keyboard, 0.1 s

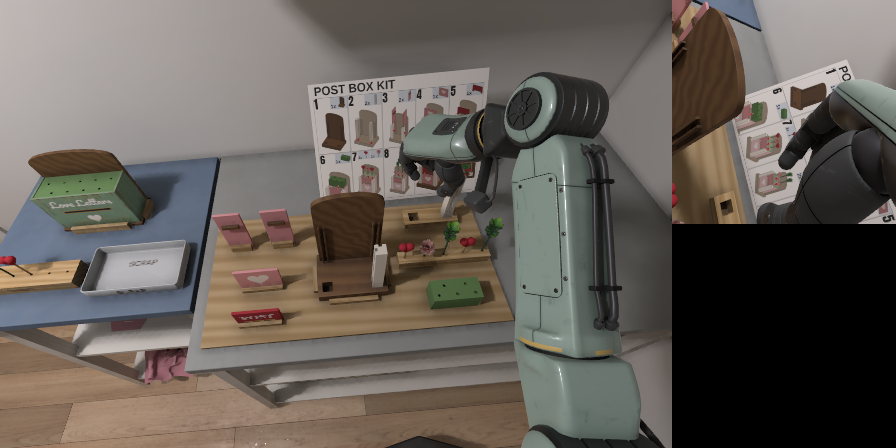R 142 449 403, 15 97 20, -73 -2 68, 22, tips 19 28 148, 20 85 150, 8 53 89, -13 49 80. Base. Camera 1506, -4 82 58, 100 5 0

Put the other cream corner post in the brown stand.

> d7 f2 w8 i1 e4 l1
